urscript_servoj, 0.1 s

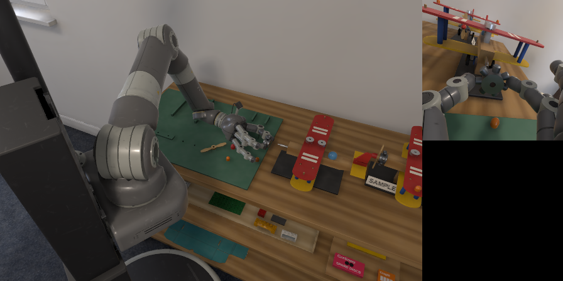R joints -54 74 -16 89 -86 95 -155, 572 98 850, 37 -92 -9, -89 -38 24, 46, tips 0 -38 176, 30 94 176, 0 31 178, -30 94 176. Torso joints 772. Base. Camera -50 -518 1636, 40 63 -67, 84 -55 -2
servoj([-0.9411, 1.2990, -0.2871, 1.5585, -1.4977, 1.6641, -2.7136])
rq_move(177)
set_thumb([0.000, -0.038, 0.176])
set_index([0.030, 0.094, 0.176])
set_middle([0.000, 0.031, 0.178])
set_ring([-0.030, 0.094, 0.176])
set_torso([0.772])
set_base([0.000, 0.000, 0.0000])

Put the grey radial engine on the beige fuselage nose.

servoj([-0.9948, 1.3608, -0.3311, 1.5650, -1.5602, 1.6786, -2.6682])
rq_move(202)
set_thumb([0.000, -0.027, 0.174])
set_middle([0.000, 0.015, 0.173])
set_base([0.000, 0.000, -0.0001])
